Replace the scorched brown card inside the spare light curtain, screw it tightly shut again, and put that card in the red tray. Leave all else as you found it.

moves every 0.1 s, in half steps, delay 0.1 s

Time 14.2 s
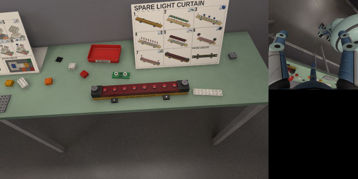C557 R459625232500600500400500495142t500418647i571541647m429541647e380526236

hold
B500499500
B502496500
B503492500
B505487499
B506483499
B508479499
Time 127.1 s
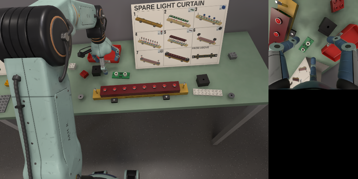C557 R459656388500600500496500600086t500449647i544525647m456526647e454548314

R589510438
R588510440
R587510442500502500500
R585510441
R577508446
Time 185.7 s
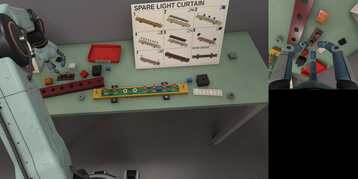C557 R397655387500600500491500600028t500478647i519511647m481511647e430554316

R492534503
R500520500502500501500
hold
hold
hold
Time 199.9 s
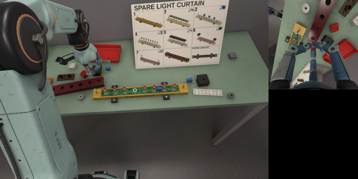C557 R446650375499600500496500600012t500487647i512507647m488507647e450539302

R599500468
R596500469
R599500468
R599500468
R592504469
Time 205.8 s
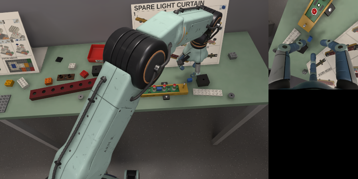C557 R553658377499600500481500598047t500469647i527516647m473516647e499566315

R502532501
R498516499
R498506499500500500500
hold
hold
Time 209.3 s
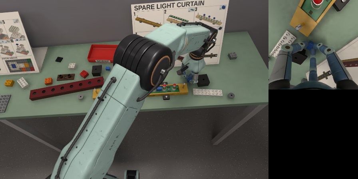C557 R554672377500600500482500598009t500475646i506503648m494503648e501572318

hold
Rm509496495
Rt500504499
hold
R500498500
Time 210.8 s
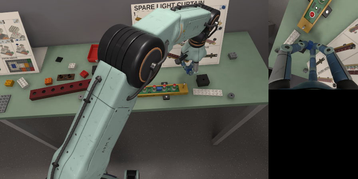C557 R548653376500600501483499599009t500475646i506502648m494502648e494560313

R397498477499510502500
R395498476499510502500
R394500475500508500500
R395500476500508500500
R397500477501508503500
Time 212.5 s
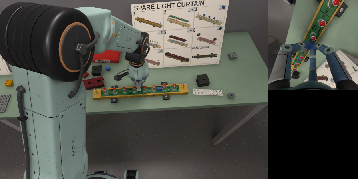C557 R495661364500600502498498600009t500475646i506502648m494502648e468541303

R500508500
R500518500
R500524500
R500526500
R500524500
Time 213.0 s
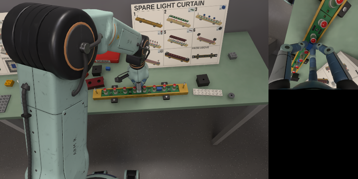C557 R495665364500600502498498600009t500475646i506502648m494502648e468542304

R500520500
R500512500
hold
hold
hold
hold
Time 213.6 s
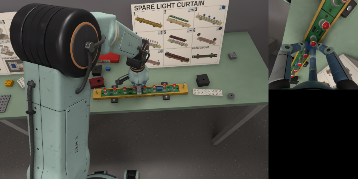C557 R495669364500600502498498600010t500475646i507502648m494502648e469544307

Rt500502499i495498498m505498498
Rt500501500i499500500m501500500
Rt500498500i502501500m498501500
Rt500496500i504502499m496502499
Rt500489500i513508499m487508499
Rt500485500i520513499m479513499
Rt500489500i518512500
Rt500496500i511507500m489507500
Rt500504500i504503500m496503500
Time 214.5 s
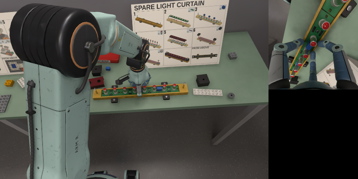C557 R495669364500600502498498600047t500460647i524513647m476513647e469544307

Rt500508500
Rt500508500
hold
hold
hold
R500486500
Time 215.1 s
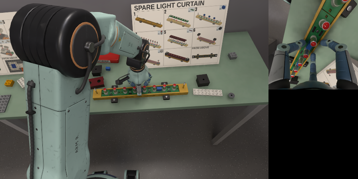C557 R495669364500600502498498600048t500467647i528516647m472515647e469544307

R500470500
R500452500
R496444505
R479448520500502500500
R460460536500504500500
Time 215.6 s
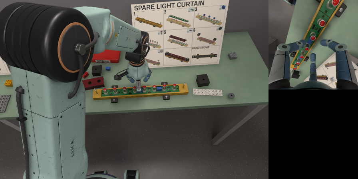C557 R495659364500600502498498600048t500468647i528516647m472516647e467540302

R443478553497506501500
R432492564497508501500
R426502568500508500500
R424502569500508500500
R424500569499508502500
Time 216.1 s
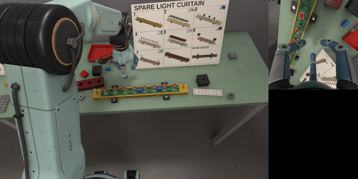C557 R479654379501600501504499600048t500468647i528516647m472516647e462543307

R424500569501508503500
R429504565502506501500
R435510561500506500500
R453532542
R473552524501502503500
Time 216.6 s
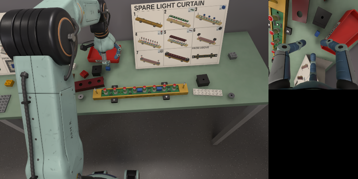C557 R458654397501600500511500599048t500468647i528516647m472516647e455553319

R487548510501502503500
R497534503
R501518498
hold
hold
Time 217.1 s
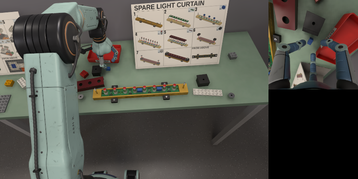C557 R454665400500600500512500599048t500468647i528516647m472516647e454559324

hold
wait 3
Ri494497502m506497502
hold
hold
Ri494497501m506497501
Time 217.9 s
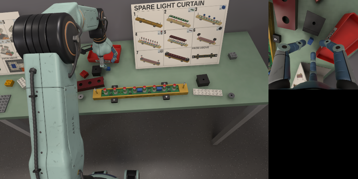C557 R455665400500600500512500599041t500468647i523514649m476513649e454558324

Ri494496501m506497501
Ri493496500m507496500
Ri492495499m508495499
Ri491495497m509495497
Ri492495497m509495497
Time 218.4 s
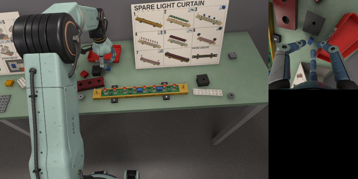C557 R455665400500600500512500599027t500468647i514508649m486508649e454558324

Rm506497498
hold
hold
R499514502
R501528503
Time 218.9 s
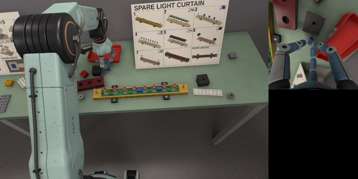C557 R455665400500600500512500599017t500468647i508504647m493504647e454558324

R500534500i499500500
R501530498
R501518498
hold
hold
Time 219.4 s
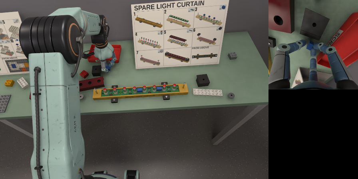C557 R455672400500600500512500599017t500468647i508504647m493504647e454562327

Rt500505500i496498500m504498500
hold
Rt500505500
Rt500505500
Rt500505500
Rt500501500i496498498m504498498
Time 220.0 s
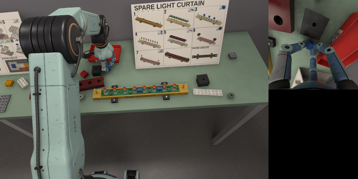C557 R455672400500600500512500599011t500475647i507503648m494503648e454561327

Rt500503498i491496495m508495495
Rt500504498i491495495m509495495
Rt500505498
hold
hold
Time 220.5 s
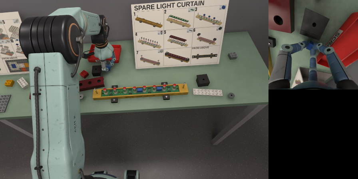C557 R455672400500600500512500599009t500476646i506502647m494502647e454561327

R500488500
R500472500
R500460500
R500454500
R499448502
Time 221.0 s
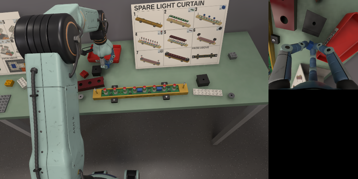C557 R455666400500600500512500599009t500476646i506502647m494502647e454559325

R501448498500498500500
R507450481
R516452463498496499500
R529468443498492499500
R536490426498488499500
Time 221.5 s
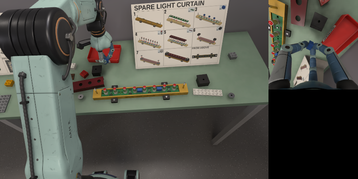C557 R457652395500600500510500600009t500476646i506502647m494502647e454551318

R540498415498488499500
R542498409498488499500
R541500411498488499500
R539506417497488501500
R529526438496490500500
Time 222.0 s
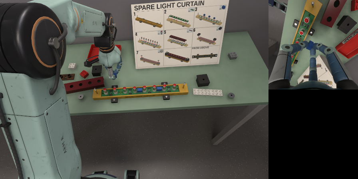C557 R469651371500600500498500600009t500476646i506502647m494502647e457539302

R520546461496494499500
R509546482
R502532494
R500518500
hold
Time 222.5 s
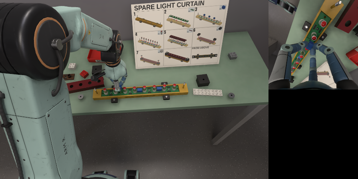C557 R472661363500600498494502600009t500476646i506502647m494502647e459539301

hold
hold
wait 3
R500502500502504501500
R500502500502506501500
hold
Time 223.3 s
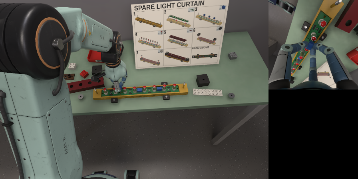C557 R472662363500600499496501600009t500476646i506502647m494502647e459539302

hold
hold
R501500498
hold
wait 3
R500510500
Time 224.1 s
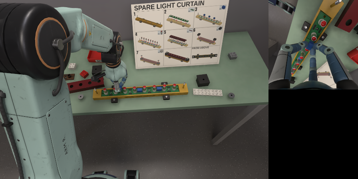C557 R472662363500600499497501600009t500476646i506502647m494502647e459539301

R500518500
R500522500
R500524500
R500524500
R500518500
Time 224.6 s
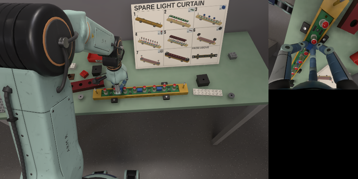C557 R472667363500600499497501600009t500476646i506502647m494502647e460541304

R500510500
hold
hold
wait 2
Rt500502499i495498498m505498498
Rt500499500i499500500m501500500
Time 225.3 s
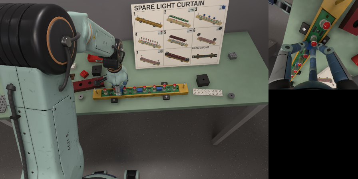C557 R472669363500600499497501600009t500476646i506502648m494502648e460542306

Rt500498500i502501500m498501500
Rt500496500i504502499m496502499
Rt500490500i513508499m487508499
Rt500486500i520513499m479513499
Rt500492500i519512500
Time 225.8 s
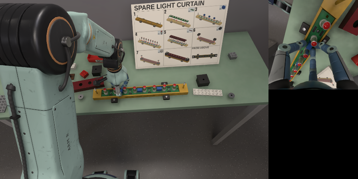C557 R472669363500600499497501600026t500467647i514507647m486507647e460542306

Rt500501500i511507500m489507500
Rt500507500i504503500m496503500
hold
hold
hold
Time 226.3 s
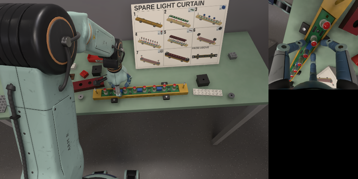C557 R472669363500600499497501600048t500468647i528516647m472516647e460542306

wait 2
R500486500t500488500i510506500m490506500
R500470500t500481500i516509500m484509500
R500452500m486508500
R497440501
R488436502
